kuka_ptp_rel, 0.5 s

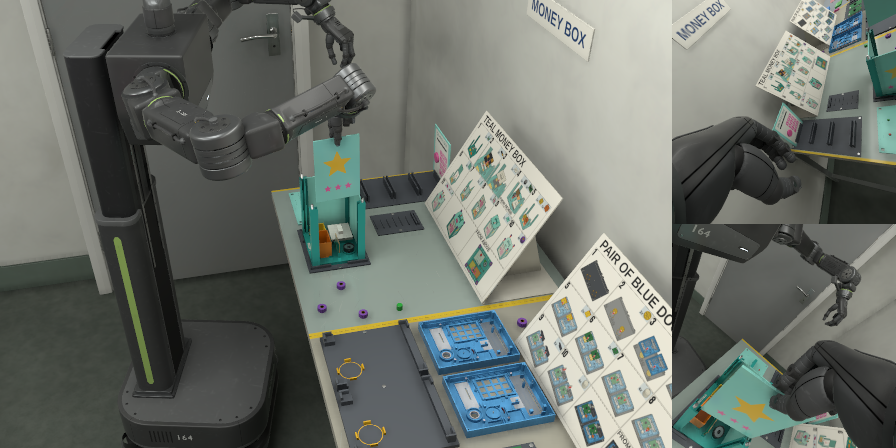R joints 100 56 -92 101 133 -75 -63, 451 -159 340, -2 7 -100, -26 96 7, 0, tips 12 32 104, 19 42 105, 5 43 104, -9 36 47, -18 35 43. L joints 127 91 -117 124 92 -62 5, 432 328 314, 0 0 -100, -88 48 0, 15, tips 13 -25 104, 20 -53 106, 5 -53 105, -8 -34 56, -18 -33 50. Torso joints 787. Base. Camera 538 -1541 1092, -5 82 -58, 100 5 -2

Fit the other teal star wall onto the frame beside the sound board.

R: PTP_REL {A1 0.50, A2 0.81, A3 -0.65, A4 1.70, A5 -1.90, A6 2.27, A7 4.68}
L: GRIP(15.1)
